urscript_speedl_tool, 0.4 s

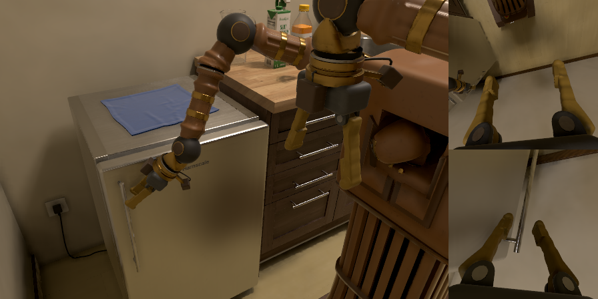R -242 571 713, -71 71 1, -1 0 -100, 38. L 137 260 410, 0 100 0, 49 0 -87, 100. Camera 1343, 0 51 86, 100 0 0

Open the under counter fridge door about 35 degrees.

speedl(in_tool([0.000, -0.001, 0.072, 0.00, 0.00, 0.00]), a=5) # right
rq_move(181) # right
speedl(in_tool([0.000, 0.000, 0.000, 0.00, 0.00, 0.00]), a=5) # left
rq_move(0) # left
